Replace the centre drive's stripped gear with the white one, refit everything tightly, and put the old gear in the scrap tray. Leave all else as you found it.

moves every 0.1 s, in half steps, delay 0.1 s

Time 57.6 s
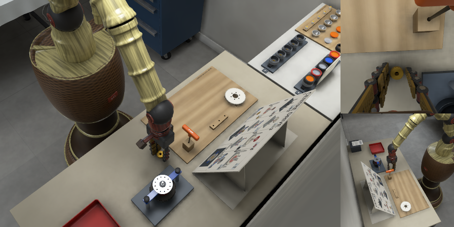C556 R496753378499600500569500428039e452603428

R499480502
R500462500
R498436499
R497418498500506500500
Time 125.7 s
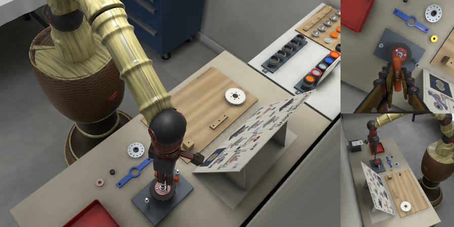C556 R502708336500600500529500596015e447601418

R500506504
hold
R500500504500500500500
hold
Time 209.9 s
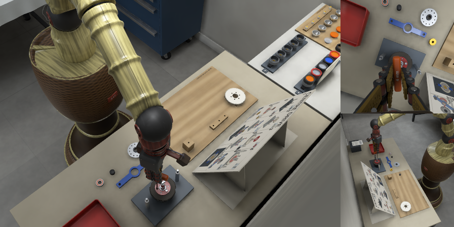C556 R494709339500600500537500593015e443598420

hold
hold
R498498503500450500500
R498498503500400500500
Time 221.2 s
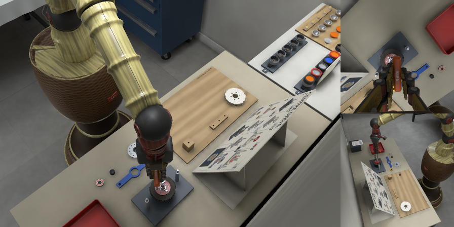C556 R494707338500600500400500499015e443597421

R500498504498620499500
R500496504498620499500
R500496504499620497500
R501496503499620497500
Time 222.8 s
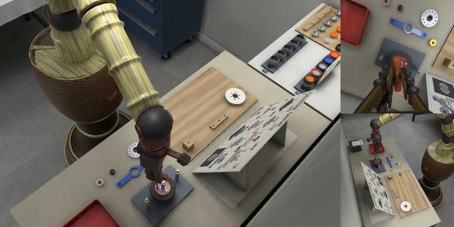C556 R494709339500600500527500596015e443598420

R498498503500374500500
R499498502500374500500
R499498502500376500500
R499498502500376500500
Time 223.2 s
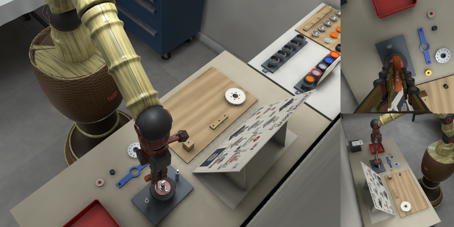C556 R494709339500600500442500582015e443598420

R499498502500374500500
R499498502500374500500
R499498502500374500500
R499498502500374500500
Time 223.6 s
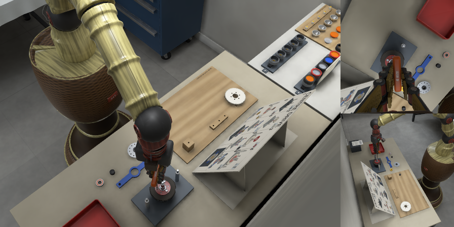C556 R494708339500600500400500507015e443598420

R501498503500374500500
R501498503499376502500
R501498503499376502500
R501498503500374500500
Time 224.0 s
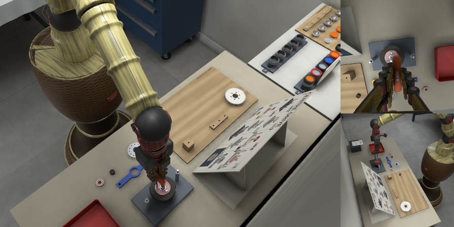C556 R494708338500600500439500420015e443598420

R501498503500374500500
R501498503500374500500
R501498503500374500500
R501498503500374500500
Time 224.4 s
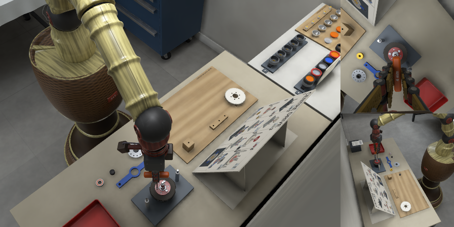C556 R494708338500600500513500401015e443598420

R501498503500376500500
R500498504500376500500
R500498504500374500500
R500498504500374500500
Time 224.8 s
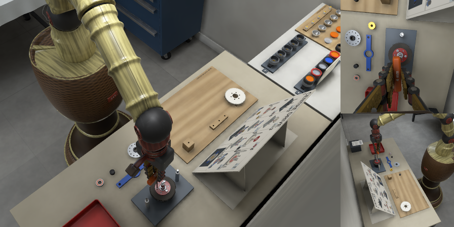C556 R494708338500600500590500457015e443598420

R500498504500382500500
R500498504500424500500
R500498504498468499500
hold
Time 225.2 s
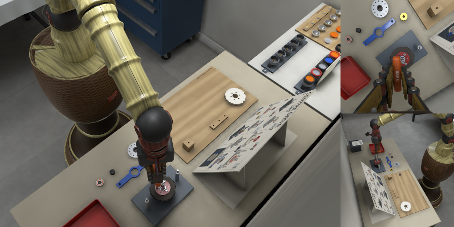C556 R494708338500600500598500520015e443598420

R501498503500500500500
hold
hold
R498490503498510499500
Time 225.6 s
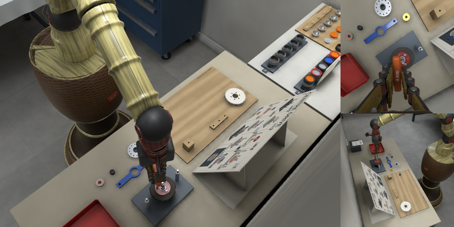C556 R494708338500600500597500523015e443598420

R498484503498526499500
R498482503498564499500
R499490502500598500500
R501496503500616500500
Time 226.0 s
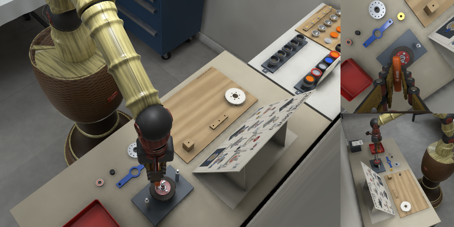C556 R494707339500600500600500493015e443597421

R499498502500618500500
R499496502498618499500
R498496503498618499500
R498496503500620500500
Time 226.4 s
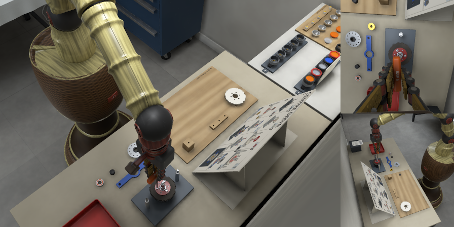C556 R494707338500600500570500428015e443598421

R498496503500620500500
R499496502500620500500
R499496502498620499500
R498496503498620499500
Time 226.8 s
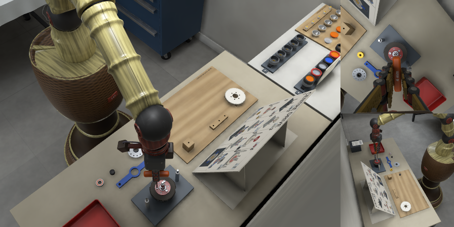C556 R494707338500600500492500400015e443598421

R498496503499620497500
R500496504501618498500
R500498504500618500500
R500498504500620500500
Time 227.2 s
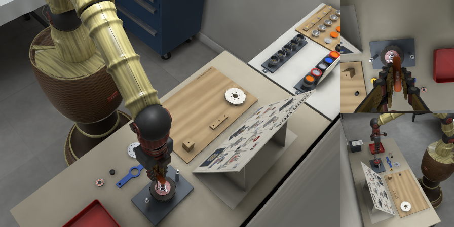C556 R494707338500600500414500448015e443598420

R500498504498620499500
R498496503498620499500
R499494506500620500500
R500496504501620498500
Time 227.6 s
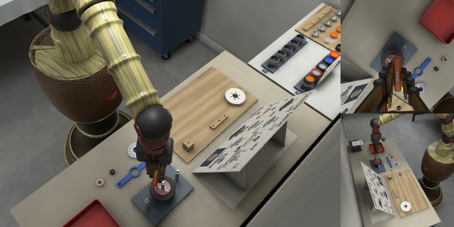C556 R494707338500600500402500520015e443597421

R501496503498620499500
R501498503498620499500
R500496504498620499500
R500496504500620500500
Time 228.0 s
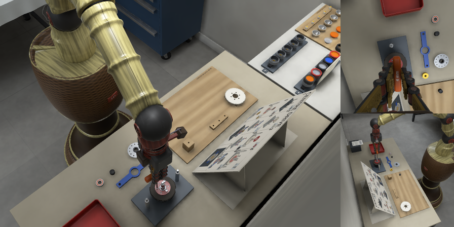C556 R494707339500600500450500587015e443597421

R500496504500614500500
R501498503500590500500
R501500503498560499500
R499502502498530499500
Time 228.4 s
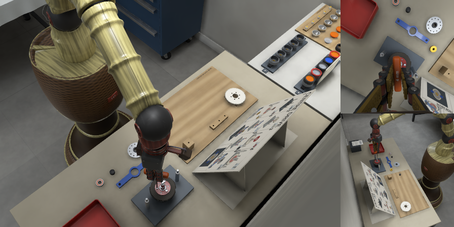C556 R494707339500600500529500596015e443598421

R498504503
hold
R501500503500500500500
hold
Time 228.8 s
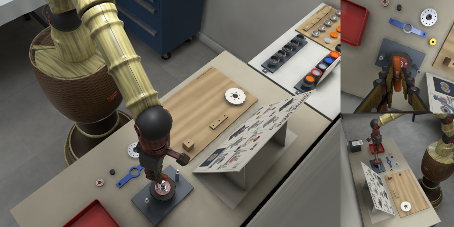C556 R494708339500600500537500593015e443598421

hold
R498498503500450500500
R498498503500402500500
R498498503500376500500
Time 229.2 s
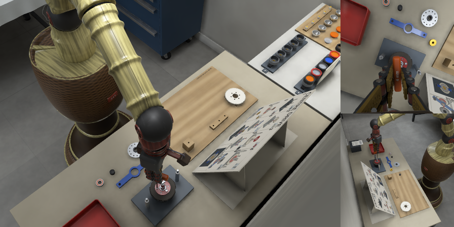C556 R494708339500600500516500599015e443598420

R498498503500374500500
R498498503500374500500
R499498502500376500500
R499498502500376500500
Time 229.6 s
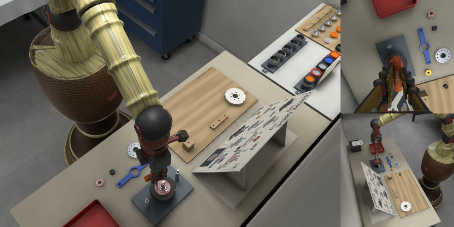C556 R494708339500600500443500582015e443598421

R499498502500374500500
R499498502500374500500
R499498502499374502500
R499498502499374502500
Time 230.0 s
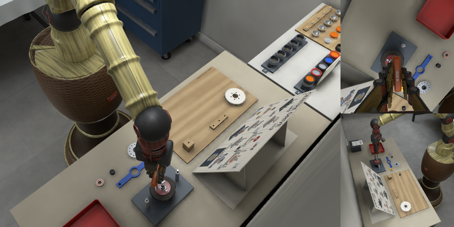C556 R494708339500600500400500496015e443598420

R501498503499374502500
R499498502500374500500
R500498500500374500500
R500498500500376500500
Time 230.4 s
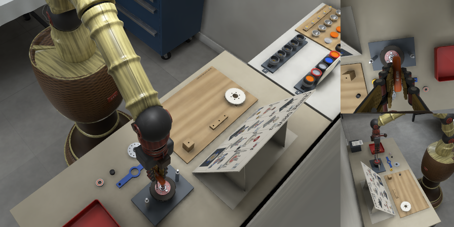C556 R494708338500600500431500427015e443598420

R501498503499376502500
R502498504499374502500
R502498504499374502500
R501498503500374500500
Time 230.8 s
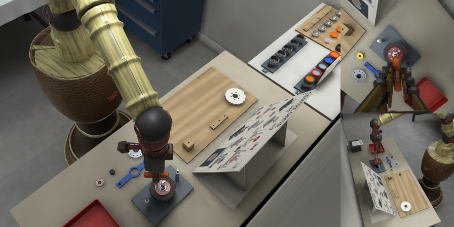C556 R494708338500600500513500401015e443598420

R500498504500374500500
R500498504500374500500
R500498504500376500500
R500498504500376500500
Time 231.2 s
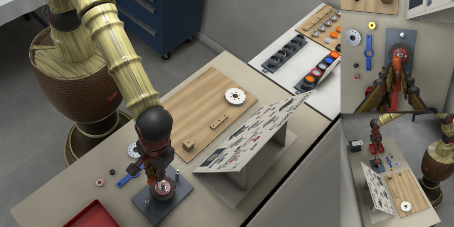C556 R494708338500600500585500448015e443598420

R500498504500382500500
R500498504500422500500
hold
hold
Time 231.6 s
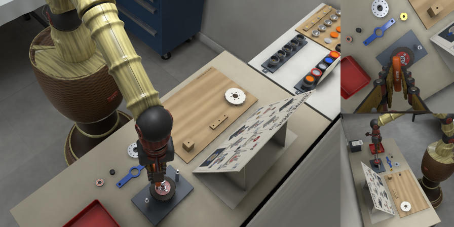C556 R494708339500600500598500521015e443598420

hold
R499490502500510500500
R499484502500526500500
R499482502500566500500
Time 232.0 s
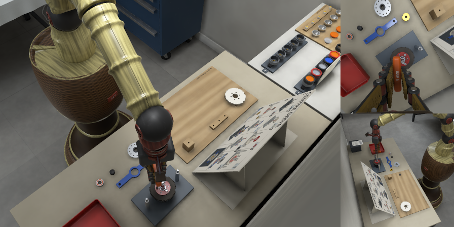C556 R494708339500600500598500521015e443598420

R498490503498602499500
R499496502498622499500
R499498502498626499500
R499496502500626500500
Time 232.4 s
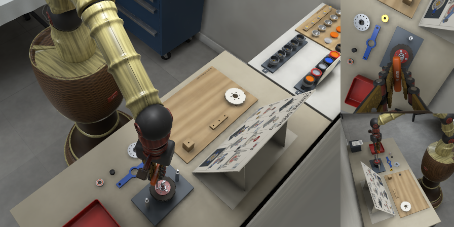C556 R494707338500600500592500460015e443597421

R498496503500626500500
R498496503500626500500
R498496503498626499500
R499496502498626499500
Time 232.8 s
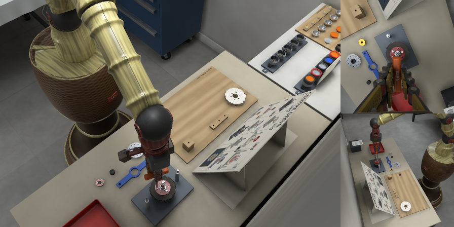C556 R494707338500600500516500401015e443598421

R498496503498628499500
R498498503501628498500
R500498504501626498500
R500496504500626500500
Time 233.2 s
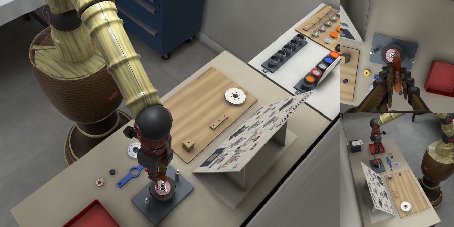C556 R494707338500600500432500426015e443598420

R500496504498626499500
R500496504498626499500
R497496505500628500500
R498496503500628500500
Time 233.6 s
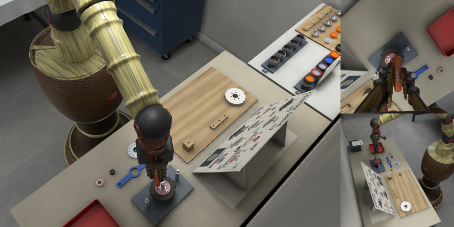C556 R494707338500600500400500495015e443597421

R501498503498622499500
R501498503498594499500
R500498504500562500500
R500502504500530500500
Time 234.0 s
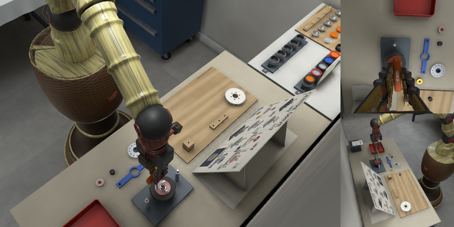C556 R494707338500600500428500570015e443597421

R500506504
hold
hold
R499498502500454500500
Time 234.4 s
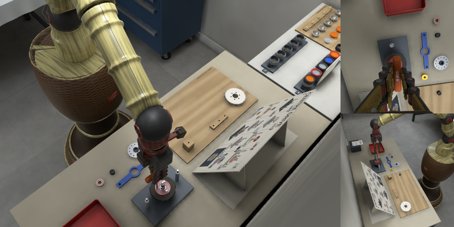C556 R494708339500600500438500578015e443598420

R499498502500406500500
R499498502500380500500
R499498502500378500500
R499498502500380500500
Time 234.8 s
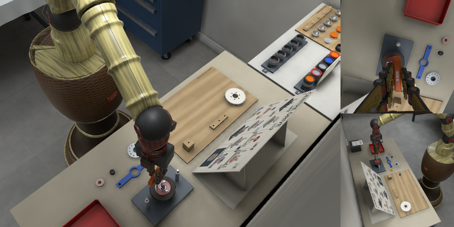C556 R494708339500600500407500537015e443598420

R499498502500380500500
R499498502500380500500
R501498503500378500500
R501498503499378502500
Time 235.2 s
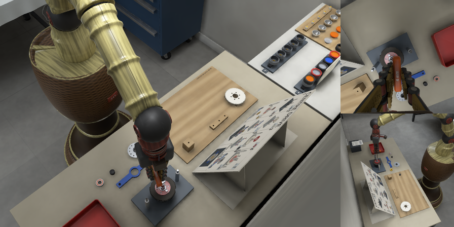C556 R494708338500600500417500445015e443598420

R501498503499378502500
R501498503500380500500
R499498502500380500500
R501498503500380500500
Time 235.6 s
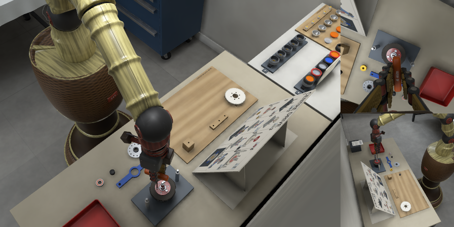C556 R494708338500600500487500401015e443598420

R501498503500378500500
R500498504500378500500
R500498504500386500500
R500498504500426500500
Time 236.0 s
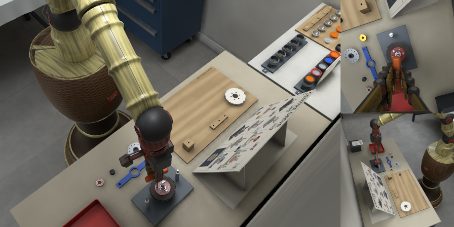C556 R494708338500600500566500425015e443598420

hold
hold
R498498503500500500500
hold
hold
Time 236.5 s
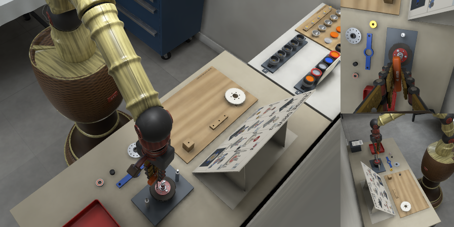C556 R494708338500600500581500442015e443598420

R501492503
R501484503
R501480503
R498482503
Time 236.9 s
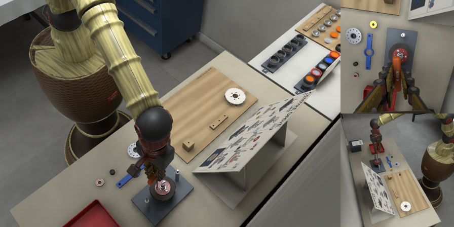C556 R494707338500600500581500442015e443598420

R498476503
R501462503500502500500
R503440507500506500500
R508430517500516500500
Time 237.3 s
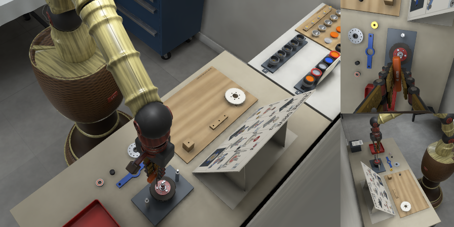C556 R494703338500600500581500442015e442596421

R524452545498544499500
R538490575500574500500
R548520593500590500500
R553526594500594500500
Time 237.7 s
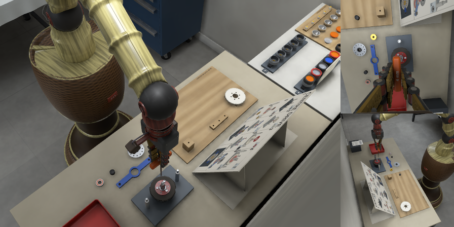C556 R499695346500600500561499420015e442591428

R551528592501596498500
R548526593501598498500
R548526593501596498500
R548524590501592498500
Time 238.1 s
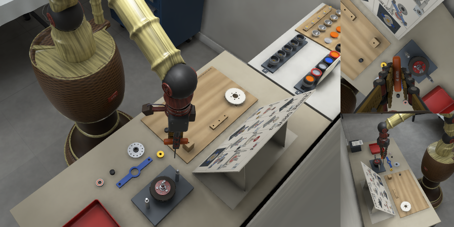C556 R510701365500600499498499400015e446589437

R543524583501584498500
R536522571501574498500
R525528551501556498500
R515534533501536498500
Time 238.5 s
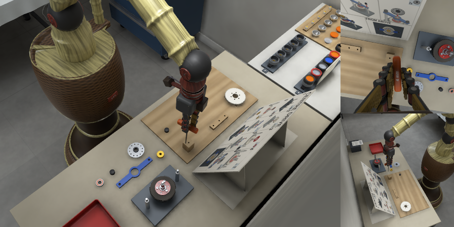C556 R519707382499600499442499419015e449589443

R505532515501518498500
R500522504
R497508501501502498500
hold
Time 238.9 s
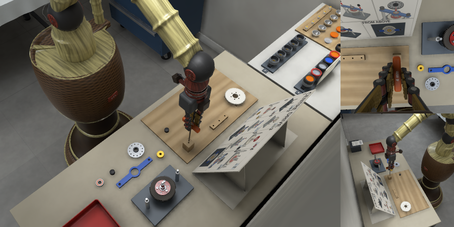C556 R522713386500600499429499430015e452591443

R496496500
hold
hold
hold
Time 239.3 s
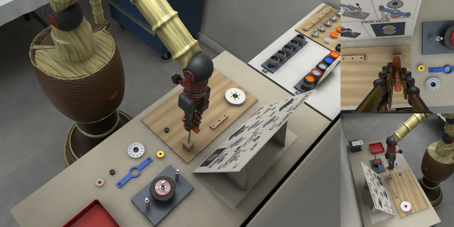C556 R521714386500600500428500430015e452591443

R498496499
R497496498
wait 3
R497500501
R498502499
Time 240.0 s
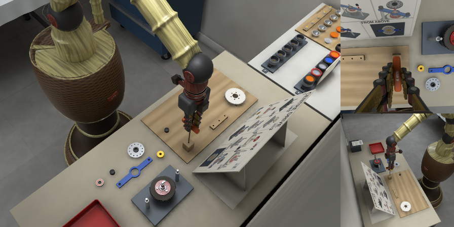C556 R521714386500600500428500430015e452591443

R498504499
R497502501
R497506501
R497508501
